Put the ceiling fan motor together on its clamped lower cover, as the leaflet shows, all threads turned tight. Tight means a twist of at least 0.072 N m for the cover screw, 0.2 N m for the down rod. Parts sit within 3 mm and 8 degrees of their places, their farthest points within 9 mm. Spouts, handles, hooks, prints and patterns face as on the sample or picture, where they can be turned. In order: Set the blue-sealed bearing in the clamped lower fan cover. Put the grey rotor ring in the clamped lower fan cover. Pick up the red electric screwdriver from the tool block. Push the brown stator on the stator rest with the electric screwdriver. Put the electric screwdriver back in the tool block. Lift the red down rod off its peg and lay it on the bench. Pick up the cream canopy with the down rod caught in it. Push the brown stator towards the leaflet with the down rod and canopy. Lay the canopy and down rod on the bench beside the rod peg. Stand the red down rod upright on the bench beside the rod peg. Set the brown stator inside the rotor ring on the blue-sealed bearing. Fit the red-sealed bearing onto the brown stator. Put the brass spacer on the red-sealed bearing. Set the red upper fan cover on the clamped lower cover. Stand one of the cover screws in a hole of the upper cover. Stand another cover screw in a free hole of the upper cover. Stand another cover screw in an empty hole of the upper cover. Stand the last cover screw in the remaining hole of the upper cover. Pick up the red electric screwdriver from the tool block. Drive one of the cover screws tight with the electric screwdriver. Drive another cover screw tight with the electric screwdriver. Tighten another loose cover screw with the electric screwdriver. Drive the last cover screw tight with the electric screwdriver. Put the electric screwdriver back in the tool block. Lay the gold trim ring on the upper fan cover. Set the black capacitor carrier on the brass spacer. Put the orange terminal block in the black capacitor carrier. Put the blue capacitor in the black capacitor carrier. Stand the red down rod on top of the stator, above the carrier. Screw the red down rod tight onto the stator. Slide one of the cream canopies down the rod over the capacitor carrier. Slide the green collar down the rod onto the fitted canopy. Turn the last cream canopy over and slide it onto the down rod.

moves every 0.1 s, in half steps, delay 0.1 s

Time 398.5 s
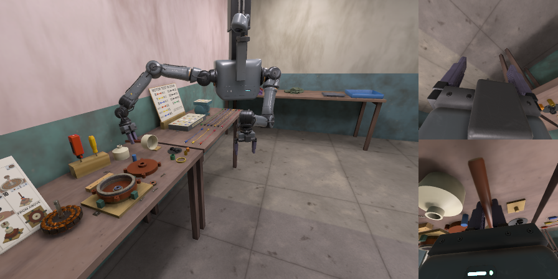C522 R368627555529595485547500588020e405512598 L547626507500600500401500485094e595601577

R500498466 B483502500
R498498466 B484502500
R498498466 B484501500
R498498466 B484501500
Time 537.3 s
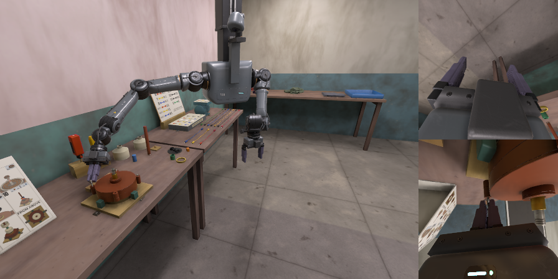C522 R369616426505563423599509514008e396535541 L555628489500600500407500463094e586603568

R500512500
hold
hold
R500500500
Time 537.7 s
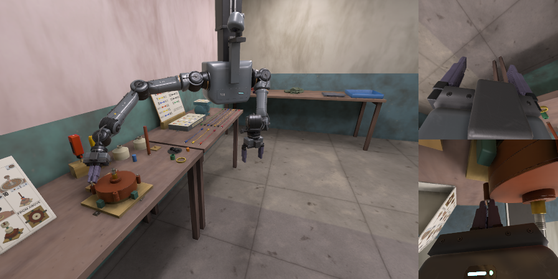C522 R369618426505563423599509514008e396536540 L555628489500600500407500463094e586603568

hold
R500500500500500500510
R500500500500500500509
hold
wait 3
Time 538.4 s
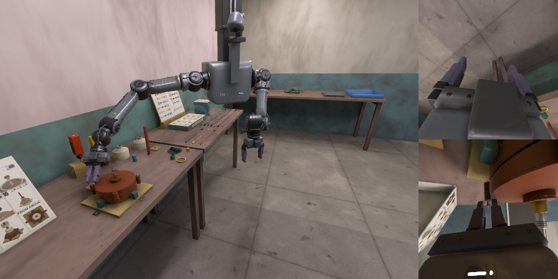C522 R368617426505564423599509513017e396536540 L555628488500600499407500463094e585603568

R503502503
R500484500
R498462499502500501500
R498436499508500502500
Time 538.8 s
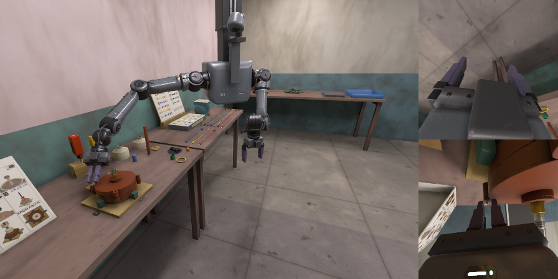C522 R369615426505564423599509514017e396534541 L555628489500600500407500463094e586603568

R504422501513498504500
R530428499517498507500
R560448496520496509483
R586480494521496507500
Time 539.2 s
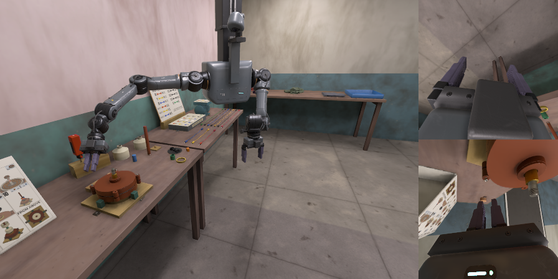C522 R373600426503571430598512516017e395528544 L555628489500600500407500463094e586603568

R599506492521496507500
R603518493523496507500
R603518493521498507500
R601518492521498507500
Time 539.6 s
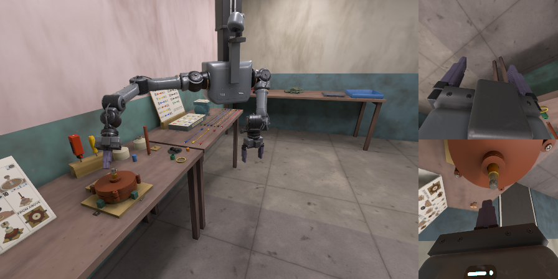C522 R394601425500582443597514520000e398533537 L555628489500600500407500463094e586603568

R599522492521496507500
R593536492521496507500e541534437
R582556494521496507500
R555578499521496507500
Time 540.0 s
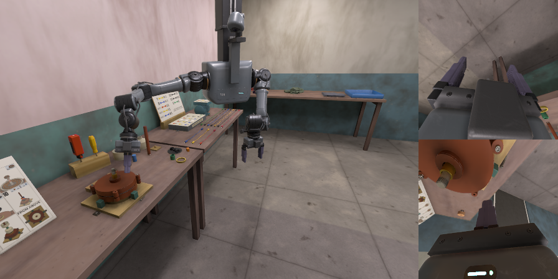C522 R415608423497590456596515525000e406541524 L555628489500600500407500463094e586602568

R530594503522496505500
R511578504516496503500
R502552501508498502500
R497528501504500501500
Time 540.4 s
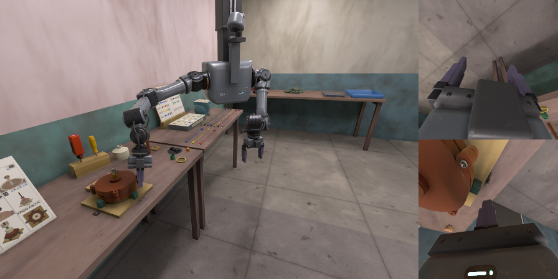C522 R421625423495595468594515530000e414548517 L555628489500600500407500463094e586602568

R499514502
R500506500
hold
hold
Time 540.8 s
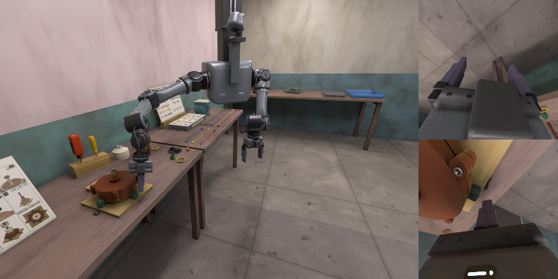C522 R421628423495595469594515530000e415549516 L555628489500600500407500463094e586603568

R500500500
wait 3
R500502500500508500500
R498504499500516500500
R497504501500524500500
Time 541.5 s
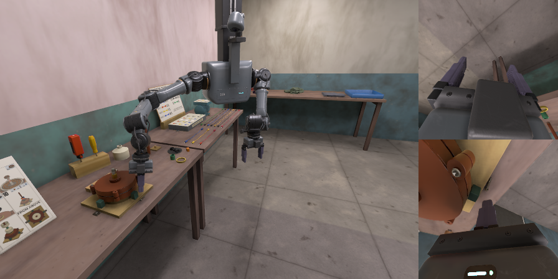C522 R421628423493595470596515525000e415549516 L555628489500600500407500463094e586603568

R497506501502530501500
R498506499501532503500
R498506499499532502500
R498506499500532500500
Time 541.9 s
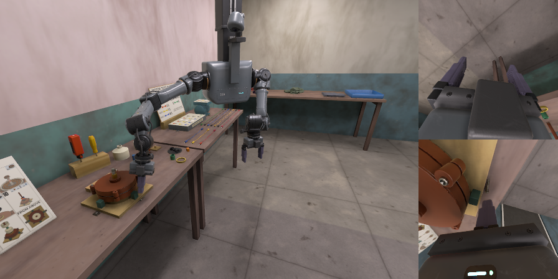C522 R420630423486595472599515501000e418551514 L555628489500600500407500463094e586603568

R497508501500532500500
R497510501500528500500
R497516501500522500500
R498524499
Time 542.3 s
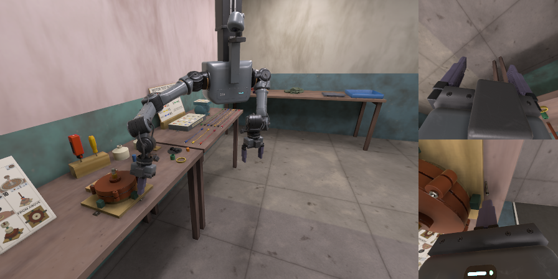C522 R420632424480595476597515480000e421553511 L555628489500600500407500463094e586603568

R500532500
R502532501500500500500
R499526502
R498516499
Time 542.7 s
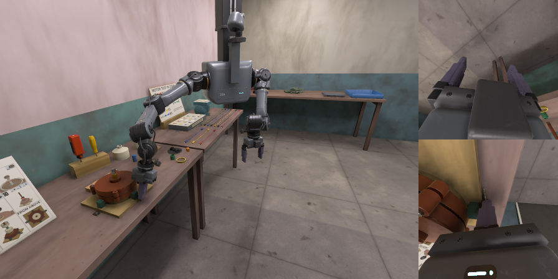C522 R420639424480595476597515479000e423555511 L555628489500600500407500463094e586603568

R500508500
R500504500
R500502500
hold
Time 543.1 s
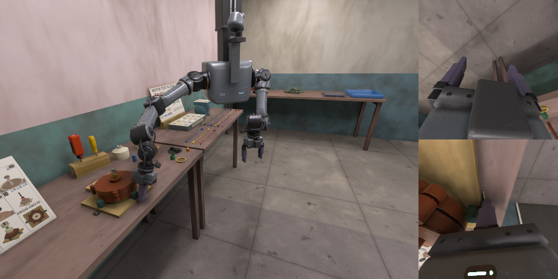C522 R420640424480595476597515479000e423556511 L555628489500600500407500463094e586602568

hold
hold
R501500496
R503500490
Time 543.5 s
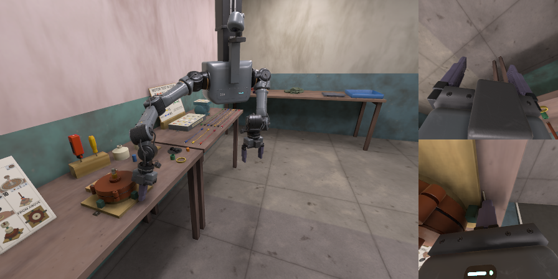C522 R420640423480595476597515479000e424556510 L555628489500600500407500463094e586603568

R504500487
R505500483
R505502483
R507502483
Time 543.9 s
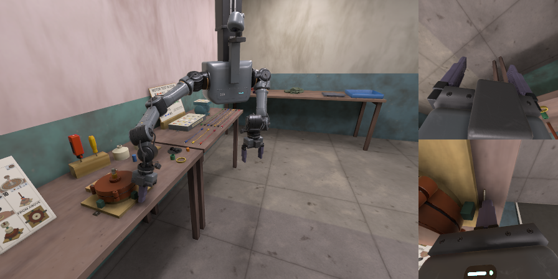C522 R421640420480595477597515479000e427556508 L555628489500600500407500463094e586603568

R505502483
R506502481
R506502481
R505498483500500500540
